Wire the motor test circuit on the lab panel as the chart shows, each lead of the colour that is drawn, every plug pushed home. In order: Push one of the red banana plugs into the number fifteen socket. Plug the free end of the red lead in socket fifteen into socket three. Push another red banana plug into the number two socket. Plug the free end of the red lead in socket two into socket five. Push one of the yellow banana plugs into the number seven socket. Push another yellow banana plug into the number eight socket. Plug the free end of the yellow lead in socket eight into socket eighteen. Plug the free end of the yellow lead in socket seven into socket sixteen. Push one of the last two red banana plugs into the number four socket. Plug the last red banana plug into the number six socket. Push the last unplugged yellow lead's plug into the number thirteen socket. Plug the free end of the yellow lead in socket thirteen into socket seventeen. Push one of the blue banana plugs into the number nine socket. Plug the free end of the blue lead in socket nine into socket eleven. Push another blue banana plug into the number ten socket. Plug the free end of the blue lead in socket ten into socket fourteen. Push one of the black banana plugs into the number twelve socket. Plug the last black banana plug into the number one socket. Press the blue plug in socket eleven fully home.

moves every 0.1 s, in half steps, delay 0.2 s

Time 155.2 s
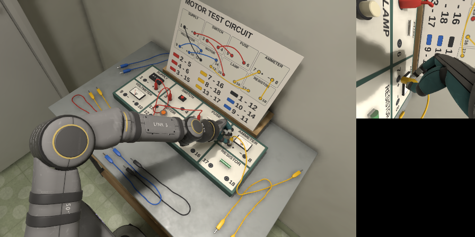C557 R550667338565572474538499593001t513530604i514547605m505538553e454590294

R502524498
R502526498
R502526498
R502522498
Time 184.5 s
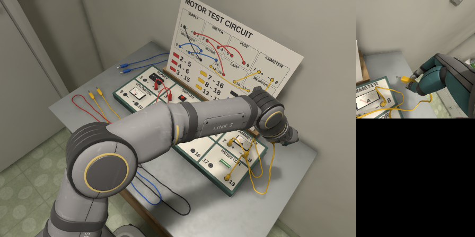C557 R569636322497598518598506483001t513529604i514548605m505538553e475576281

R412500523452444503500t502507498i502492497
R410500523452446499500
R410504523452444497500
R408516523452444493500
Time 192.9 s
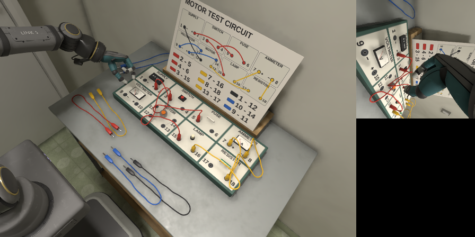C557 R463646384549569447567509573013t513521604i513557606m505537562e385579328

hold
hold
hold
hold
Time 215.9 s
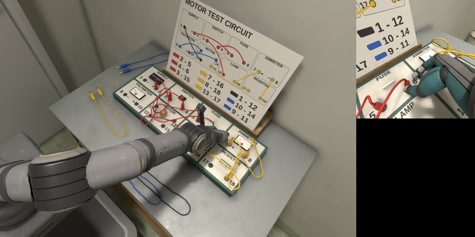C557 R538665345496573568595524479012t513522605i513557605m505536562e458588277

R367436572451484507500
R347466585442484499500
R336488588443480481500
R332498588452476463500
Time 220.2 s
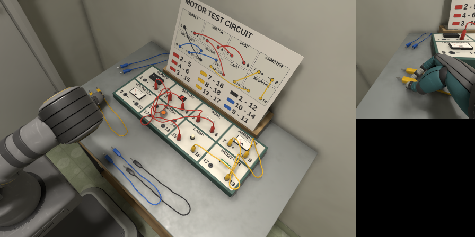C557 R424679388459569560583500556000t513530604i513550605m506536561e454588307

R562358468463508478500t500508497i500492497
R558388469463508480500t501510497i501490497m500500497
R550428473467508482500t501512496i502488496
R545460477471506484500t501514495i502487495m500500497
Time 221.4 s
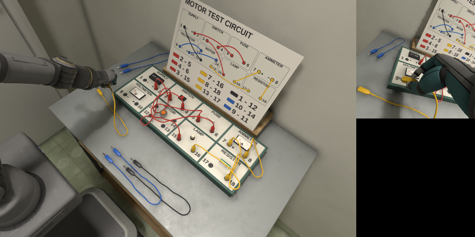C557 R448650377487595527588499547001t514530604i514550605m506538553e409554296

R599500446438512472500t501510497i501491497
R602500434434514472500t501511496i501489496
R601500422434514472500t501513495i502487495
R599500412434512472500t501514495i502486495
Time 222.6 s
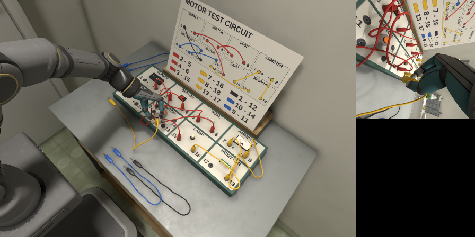C557 R490654345519577439595501531000t514531604i514550605m506538553e430565310

R510526565
R509512559t500511496i501489496
R506504540t499507498i500493498
hold
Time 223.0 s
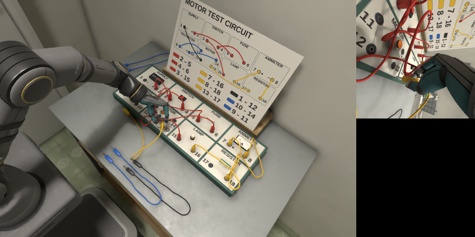C557 R493664349520573435595500530000t514531604i514550605m506538553e436574317

hold
hold
hold
hold
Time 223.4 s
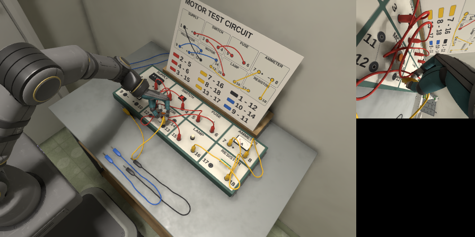C557 R494664354521573435595500530001t513530604i513551605m506538553e437577320

R500500500496500496500
R498500502494500494500
R498504502494500494500
R498508502
R500510500
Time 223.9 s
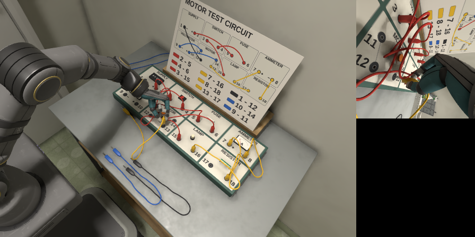C557 R494664355522572434595499530001t513530604i513551605m506538553e437577321

R500512500
R500514500500500498500
R500514500498500498500
R500512500
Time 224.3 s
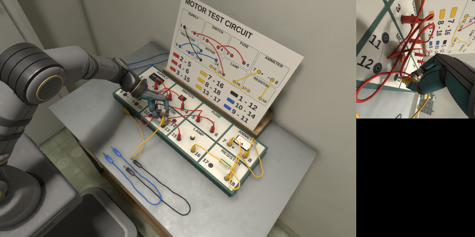C557 R493666355523571433595498530001t513530604i513551605m506538553e437578322

hold
Rt501509497i502490497
Rt501511496i502488496
Rt502513496i503487495
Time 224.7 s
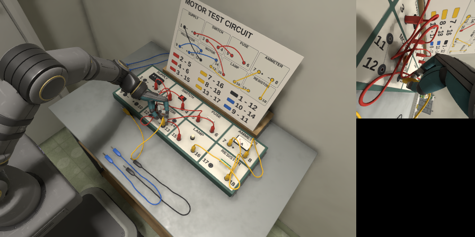C557 R493667355524570433595497530001t512531604i513551605m506538553e437579323

Rt502514495i503485494
Rt502519492i503480491
R500502498t504529485i505471484m500500501
R500504498t505533481i505467480
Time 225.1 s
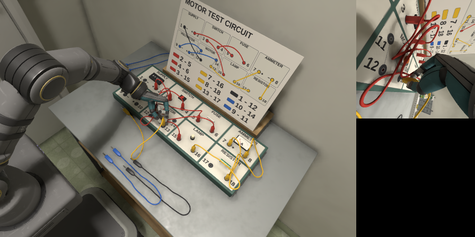C557 R493667355524570433595497530000t513531604i514550605m506538553e437580323

R500510498
R500514498t505530483i505470482m500500499
R500520500t504526487i505474487
R500524500t505529485i506471484
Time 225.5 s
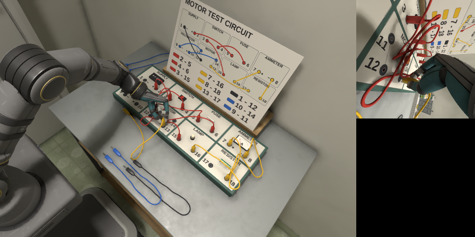C557 R493668355524570433595497531000t512532604i513549605m506538553e437580323

R500526498t506532482i507468481
R502526498t507533481i507467480
R502522498
R502516498
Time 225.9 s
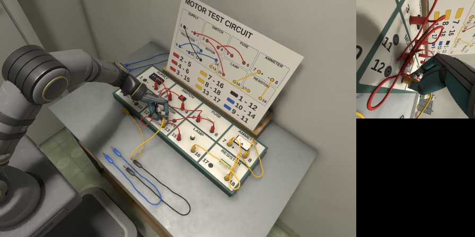C557 R493670355524570433595496530000t510532604i513550605m506538552e438581324

R502506496t507523488i505475487m500500502
R502498496t506505498i502492497m500499506
R502496496t505491501i500505500m499499508
Rt504489501i499507500
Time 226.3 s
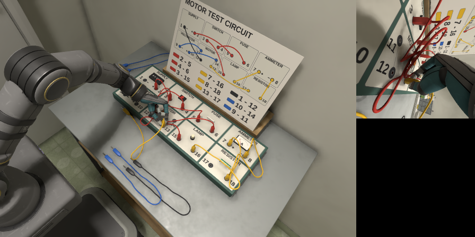C557 R493671355524570433595496530000t508533603i513550605m506538553e438582325

Rt504489501i499508500m500500504
Rt501494501m500500502
Rt500498500i499502500m500500502
Rt500501500
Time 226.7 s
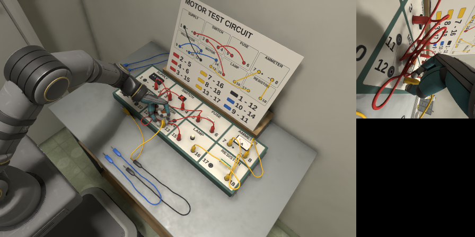C557 R493671355524570433595497531011t513523604i513555605m505536560e438581324

R500494502t500501500i500499501
R497476514
R490452529i500499500
R485416547
R481390557
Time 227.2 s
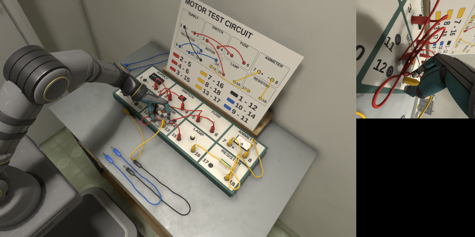C557 R493670355524570433595497530013t513521604i513557606m505536562e438581324

R485382545
R490394529
R495426512
R500458504
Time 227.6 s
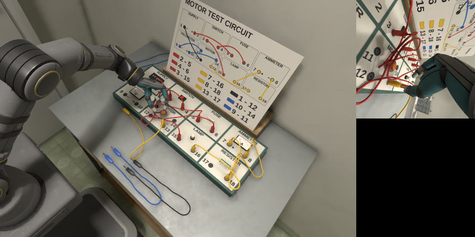C557 R491656363524570433595497531013t513521604i513557605m505536562e434577323

R500482500
hold
hold
hold
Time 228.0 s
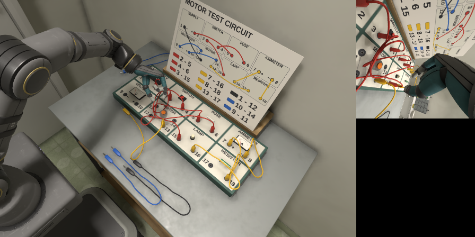C557 R490647364524570433595497531013t513521604i513557605m505536562e432574321

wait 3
R502502498
hold
hold
B500505500
B500516500
B499530500
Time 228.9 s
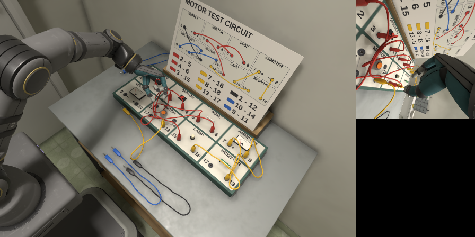C557 R490647364524570433595497530013t513521604i513557605m505536562e432574321

B499536500
B499529500
B500514500
hold
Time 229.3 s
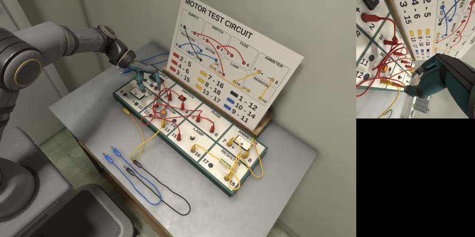C557 R483647370524570433595497530013t513521604i513557605m505536562e425574327

hold
hold
hold
hold
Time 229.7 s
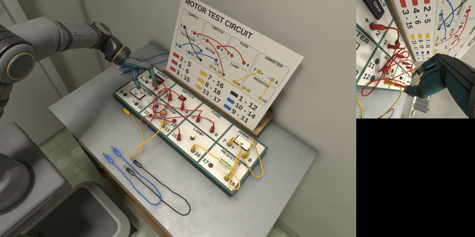C557 R481647372524570433595497530013t513521604i513557605m505536562e422574330

hold
R500480498
R500458500
R500424500
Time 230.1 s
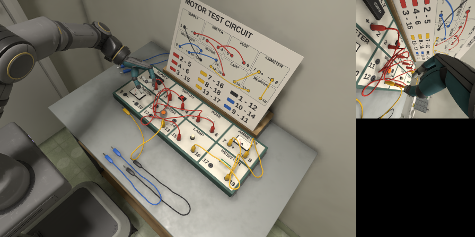C557 R480647373524570433595497530013t513521604i513557605m505536562e422574330

R502396500
R502378498
R500372498
R500386498
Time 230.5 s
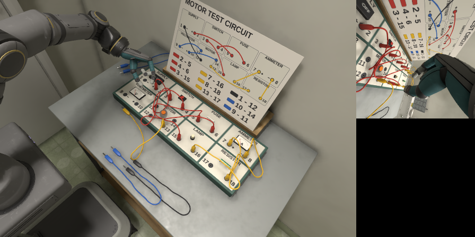C557 R480636373524570433595497531013t513521604i513557605m505536562e421571327

R500408498
R502442498
R502468500
hold
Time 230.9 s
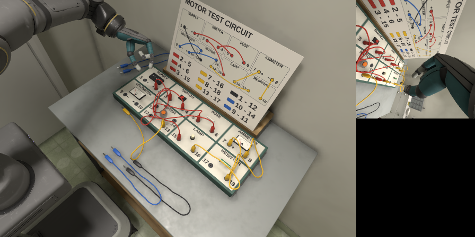C557 R480620373524570433595497531013t513521604i513557605m505536562e417566323

hold
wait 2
R500504498
R500514498e500514500
R500530498e500530500
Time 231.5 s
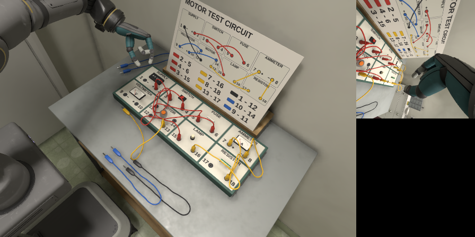C557 R480617373524570433595497531013t513521604i513557605m505536562e417566323

R502548500e500548500
R502564500e502558502
R502570500e502562502
R500566498e502562500
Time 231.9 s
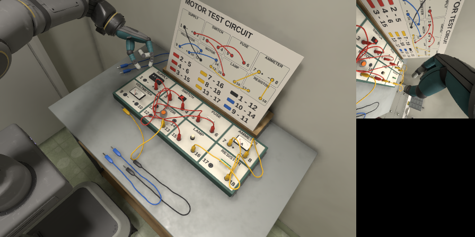C557 R480621373524570433595497530013t513521604i513557605m505536562e417569323

R500564498e500562500
R500562498e500562500
R502562500e500562500
R502560500e500562500
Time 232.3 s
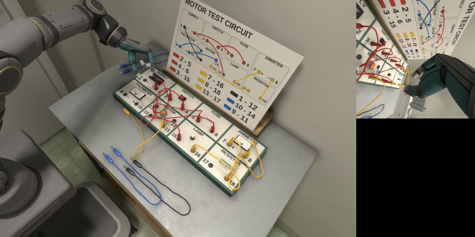C557 R480631373524570433595497530013t513521604i513557605m505536562e417578323

R502560500e500562500
R500554500e498560500
R500544500e498554498
Re498536498
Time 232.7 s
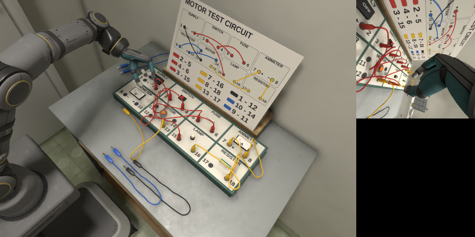C557 R480640373524570433595497530013t513521604i513557605m505536562e417587323

hold
hold
hold
hold
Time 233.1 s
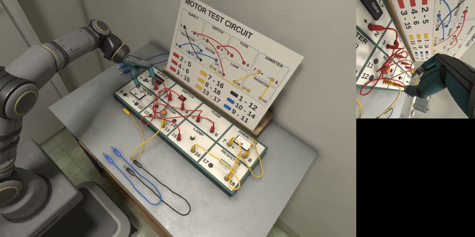C557 R480646373524570433595497531013t513521604i513557605m505536562e417594323

B500505500
B500517500
R500500500 B500530500
B500535499
B500526499
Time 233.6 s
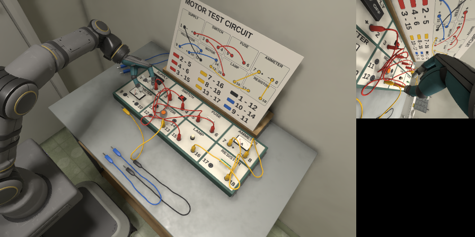C557 R479646374524570433595497530013t513521604i513557605m505536562e415594325

hold
hold
hold
hold
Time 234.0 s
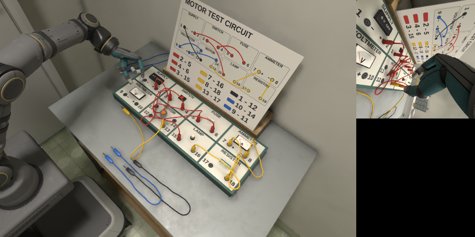C557 R470646381524570432595497530013t513521604i513557605m505536562e407594331

hold
hold
hold
R500500494508508502500
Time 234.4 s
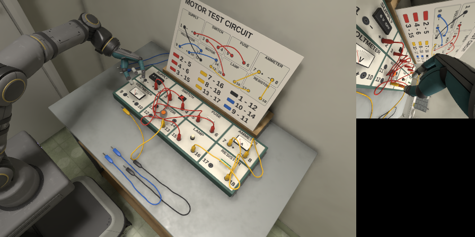C557 R471646381524570433595497530013t513521604i513557605m505536562e408594331

R501500488518516505500
R501500478534528508500
R502502470546536509500
R500504462554544507500
R498504460560548504500
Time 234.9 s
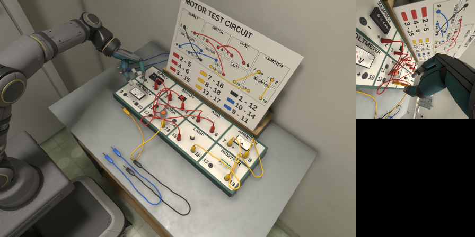C557 R471646379518575436597497524013t513521604i513557605m505536562e408594330

R498504458562550500500
R497504456562550496500
R497506456563550492500
R495506456561550490500
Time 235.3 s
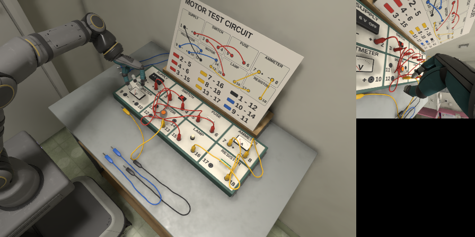C557 R470647375503591458600496500013t513521604i513557605m505536562e406590324

R495508456561550486500
R493510455559552481500
R493528457557550477500
R491552457554550473500
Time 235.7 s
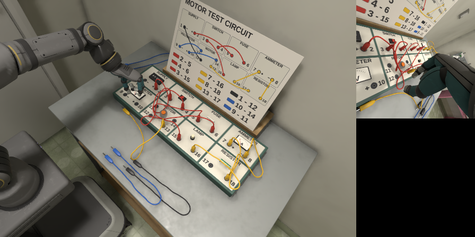C557 R470649369501599489596496473013t513521604i513557605m505536562e399585316

R492588461550546471500
R492618465544542473500
R492622471535534476500
R491606479525526481500
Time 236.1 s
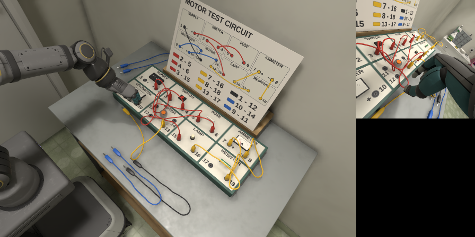C557 R469655364515598516585496448013t513521604i513557605m505536562e392583311

R495570488517516487500
hold
R500516498
hold
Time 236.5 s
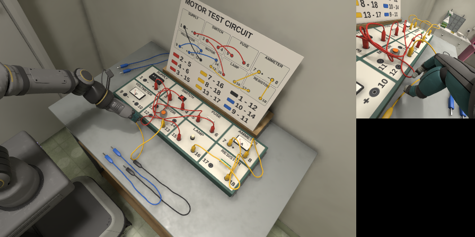C557 R468671360529592528576496435013t513521604i513557605m505536562e395583313

hold
hold
R504506504
R508514506
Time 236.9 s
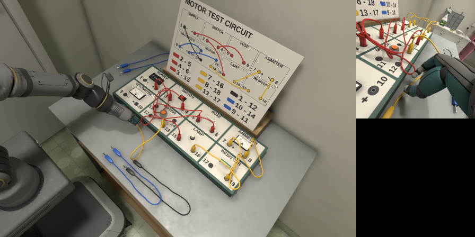C557 R468673360531591529575496434013t513521604i513557605m505536562e396584313

R511526511
R513534511
R510536509
R506534504
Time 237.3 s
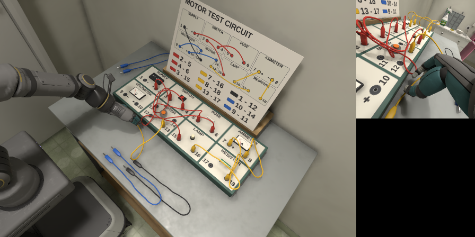C557 R469675361531591529575496434013t513521604i513557605m505536562e397584314

R498524494
R493514486
R489506477
R487502475
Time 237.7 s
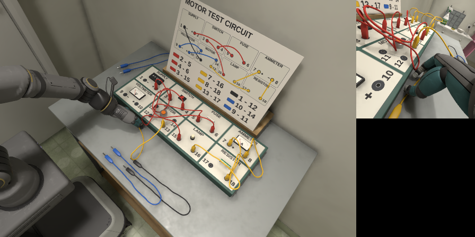C557 R470680361531591529575496433013t513521604i513557605m505536562e401586317

R486500473
R486500473
R486500473t498501500
R486500473
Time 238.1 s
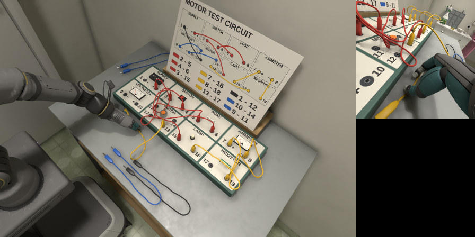C557 R468681358531590530575496434013t514521605i513557605m505536562e399585316

R486500473
R486498473
R491484481t499500500
R495468490500498500500
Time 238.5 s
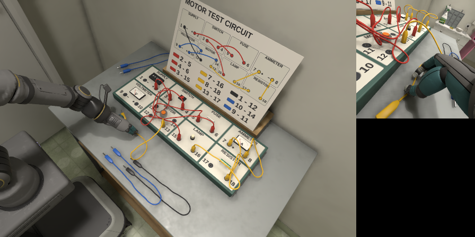C557 R465681354531590530575496434012t513522605i513557605m505536562e396584313

R498462500506480496500
R496466508512460493500t500499500
R495476512517444491500
R493486514519438491500
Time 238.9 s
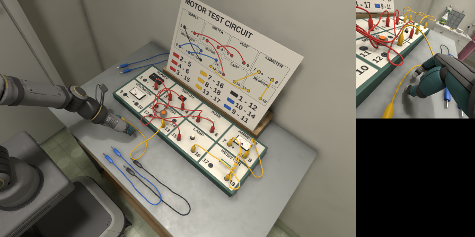C557 R464677352530590532577497437012t512522605i513557605m505536562e392583311

R493494514518440493500t501500500
R493500512516448497500
R495502510514454499500
R498500508512460501500
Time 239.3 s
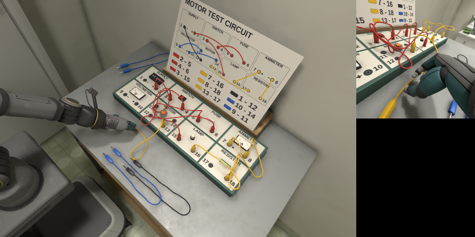C557 R464674355523584549593497463013t512521605i513557605m505536562e385581306

R500500508510462501500
R498500508512462501500
R496502508512462499500
R493502510514460501500
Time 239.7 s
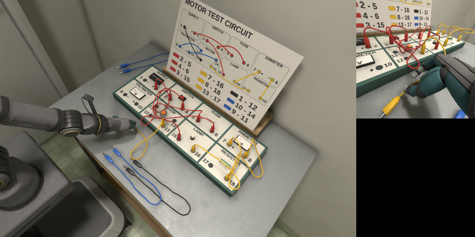C557 R463674356512581558599498483013t513521605i513557605m505536562e385581304

R491502514516454501500
R493500518518444505500
R493500518520436507500
R493502518519436509500
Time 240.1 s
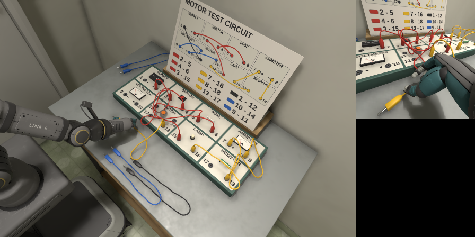C557 R462673358500576564600498503013t513521605i513557605m505536562e388581304

R491504514515444509500
R494504508512464507500
R496502504506480504500
hold
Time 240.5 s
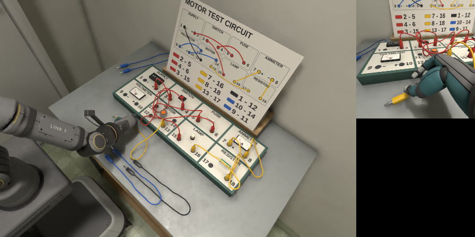C557 R460673361476570568594500534013t513521605i513557605m505536562e397583308

hold
hold
hold
R502472500500486500500
R504442500500470500500
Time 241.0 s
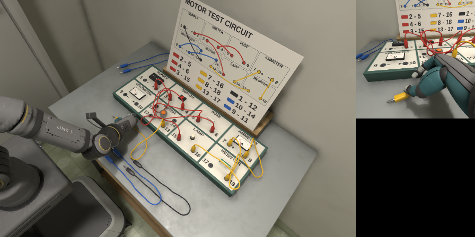C557 R460673361471568567592500539013t513521605i513557605m505536562e400584309

R504404500500448498500
R502396500500432500500
R500456498498420500500
R500536498496416500500
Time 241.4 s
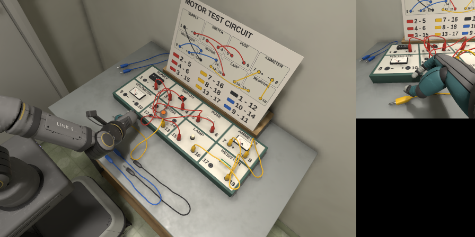C557 R460667361464568564587500549013t513522605i513557605m505536562e399584308

R500594498498424502500
R500606500500438500500
R498578500502460500500
hold
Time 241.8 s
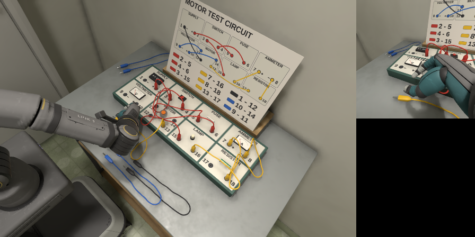C557 R459665360442569543560500580012t513522605i513557605m505536562e410589312

R500518500500492500500
hold
hold
hold
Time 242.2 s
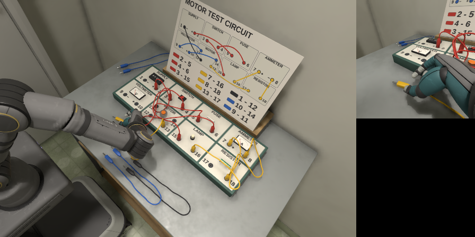C557 R459675360435569533545500589012t513522605i513557605m505536562e419595316

R496506504
R492514506500498500500
R483522511
R481528513502498502500t500503500i500498500
